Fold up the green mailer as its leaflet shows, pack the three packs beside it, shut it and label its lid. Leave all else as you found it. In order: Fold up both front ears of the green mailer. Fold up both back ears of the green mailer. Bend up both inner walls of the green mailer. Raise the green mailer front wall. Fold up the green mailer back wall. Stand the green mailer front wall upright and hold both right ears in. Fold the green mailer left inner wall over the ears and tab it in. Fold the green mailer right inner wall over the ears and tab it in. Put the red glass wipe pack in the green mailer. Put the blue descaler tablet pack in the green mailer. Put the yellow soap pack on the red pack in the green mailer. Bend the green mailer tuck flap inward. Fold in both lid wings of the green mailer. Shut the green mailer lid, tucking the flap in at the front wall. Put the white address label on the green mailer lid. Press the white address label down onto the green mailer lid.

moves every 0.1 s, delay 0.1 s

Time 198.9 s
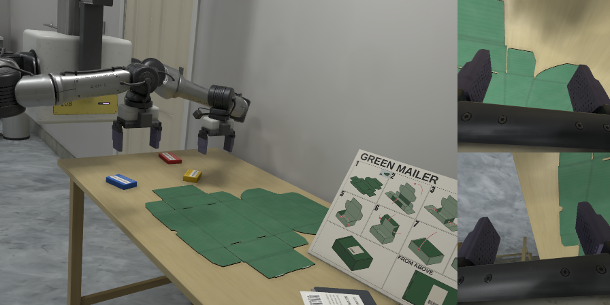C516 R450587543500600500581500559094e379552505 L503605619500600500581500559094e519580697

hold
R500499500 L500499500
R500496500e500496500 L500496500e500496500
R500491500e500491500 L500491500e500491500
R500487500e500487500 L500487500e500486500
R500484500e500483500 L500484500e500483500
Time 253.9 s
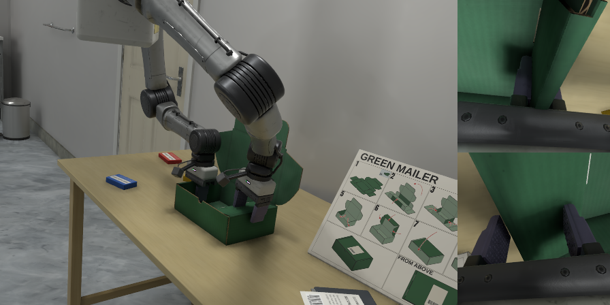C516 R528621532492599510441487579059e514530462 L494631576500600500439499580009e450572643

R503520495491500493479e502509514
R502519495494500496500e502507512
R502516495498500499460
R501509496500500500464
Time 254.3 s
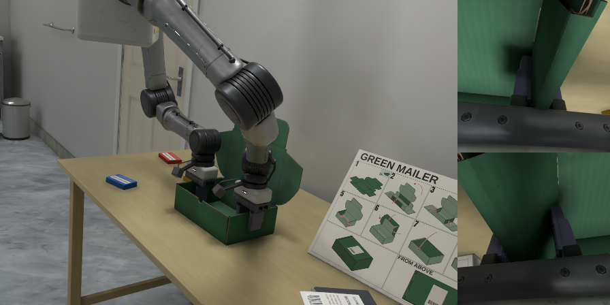C516 R530629530500600500440500580032e515533467 L494631576500600500439499580009e450572643

R500503498
R500501497
R501500496
R502499494
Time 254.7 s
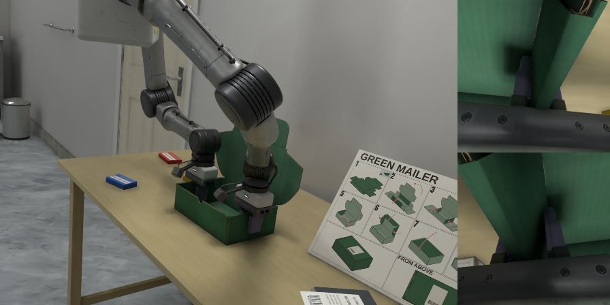C516 R531629529500600501440499580025e515533466 L495631576500600500439499580009e450572643

R504499493
hold
L500504500500499500500
hold
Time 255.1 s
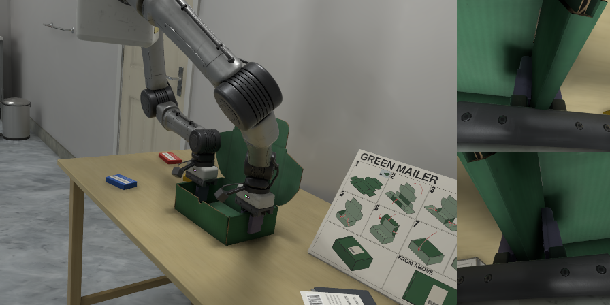C516 R531629528499600502440498580019e514532465 L495631576500600500440500580009e450572643

hold
R501500498498500499500
R501501498
hold
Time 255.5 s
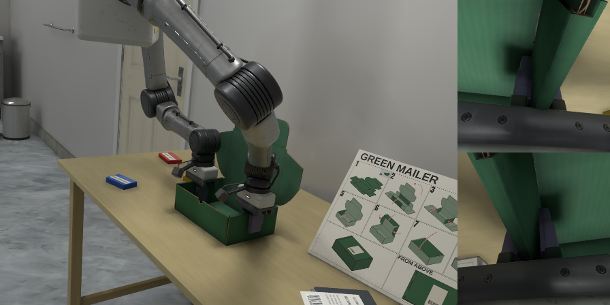C516 R531629527499600501440498580014e514532465 L495631576500600500440500580009e450572643

hold
hold
hold
hold
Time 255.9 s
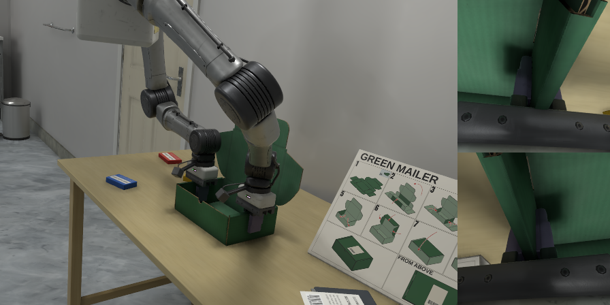C516 R532629527500600500440500580009e515532465 L495631576500600500440500580009e450572643

R499501501500500500505 L499504501500499500505
R499504501 L499506501
R499508501 L499509501
R499511501 L499511501
R499515501 L499513501
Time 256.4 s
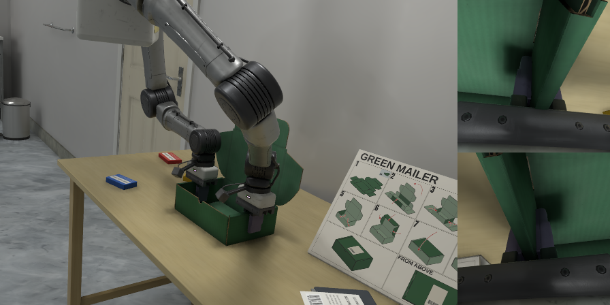C516 R532630527500600500440500580010e514532465 L495631576500600500440500580009e450572643

R499516500500500501505 L499514501
R498515500
R498514500
hold
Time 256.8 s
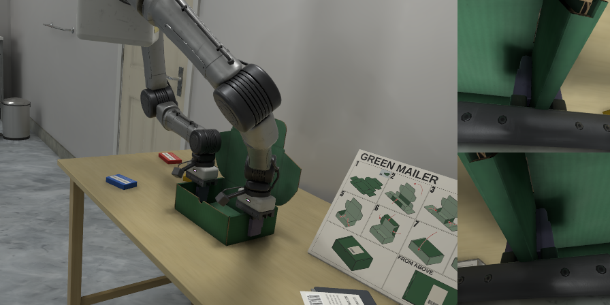C516 R532631527501600501440500580010e514533466 L495631575500600500440500580009e450572642

hold
hold
R498507500 L499507501
R498501500499501501500 L500501502500500500500e503499503
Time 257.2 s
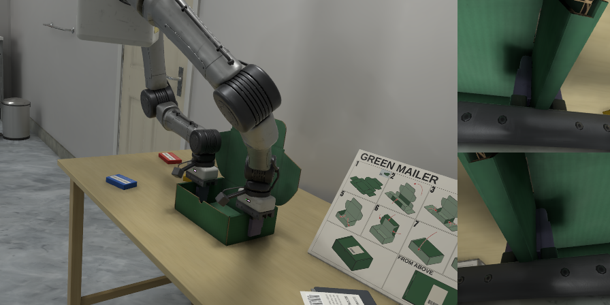C516 R532631527501600501440500580009e514534466 L495631576500600500440500580009e450572643

R499500501499503501500 L506500506500503500500
R501500504500507500500 L514500512500506500500
R504500507500511500500 L524500519500510500500
R505500509500513500500 L531500523500513500500
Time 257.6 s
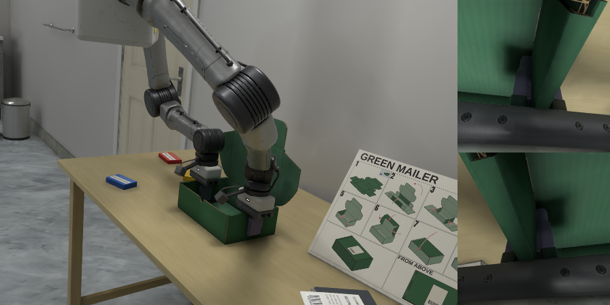C516 R532631528500600500448500586009e514535467 L500631580500600500448500586010e455570647

R505500510500514500500 L533500524500514500500
R504500510500514500500 L533501522500513500500
R504500511500514500500e502504509 L534501521500513500500
R504500512500515500500e502504510 L535501521500514500500
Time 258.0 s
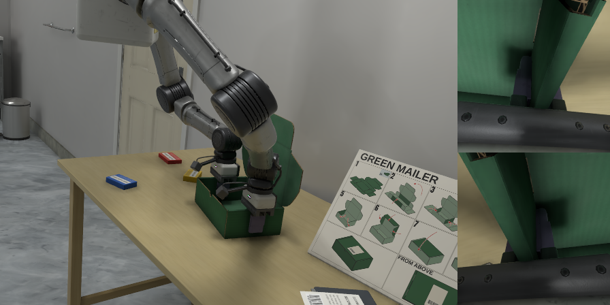C516 R534631533500600500469500595009e513537470 L515631591500600500469500595009e465566653

R503500514500514500500 L534501520500514500500
R502500514500514500500 L533501519500513500500
R502501515500514500500 L533501518500513500500e525488505
R503500515500514500500 L534501516500513500500
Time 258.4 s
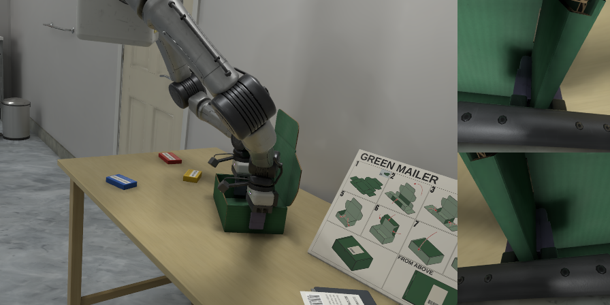C516 R536631539500600500491500600009e513540475 L530631600500600500491500600009e476560656

R503500513500511500500 L528501513500511500500
R501500509500508500500 L518501508500507500500
R499501505 L509501504
hold
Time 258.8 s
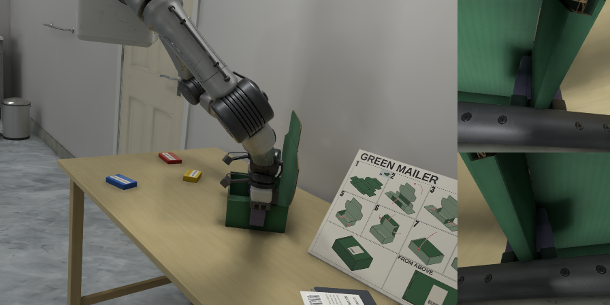C516 R536631543500600500505500600009e513542478 L538631604500600500504500600009e482557656

L501501500500499500500
hold
R500500500500500500490 L500501499500499500490
hold
R500500500500500500521 L500500499500499500521
hold
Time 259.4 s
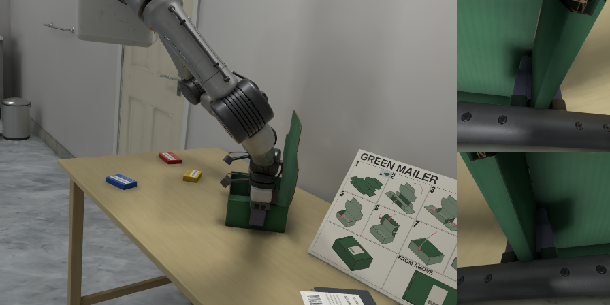C516 R536631543500600500505500600009e513542478 L539631604500600500505500600009e482557656

hold
hold
hold
hold
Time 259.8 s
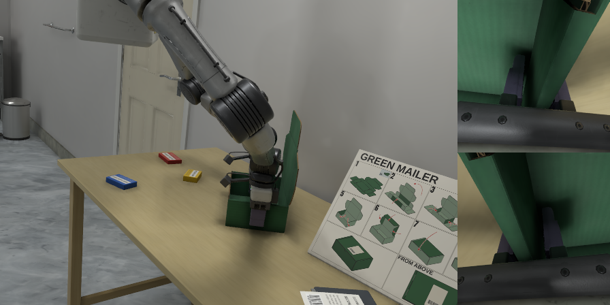C516 R536631543500600500505500600030e513542478 L539631604500600499504501600030e482557656

R500498499500499500500 L499499500
R500487500500497500500 L499488500
R500474500500495500500 L500474501
R501461499500492500500e510479485 L501461502
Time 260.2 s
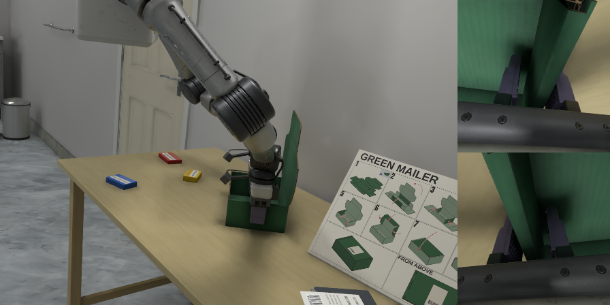C516 R536627543500600500502500600030e514541477 L538627604500600499504501600030e482557657

R500455497500489500500e512473482 L497456504500501500500
R499459491500483500500 L486465515500503500500
R498469486500478500500 L475480527500504500540
R497478484500475501500 L467493535500506500540
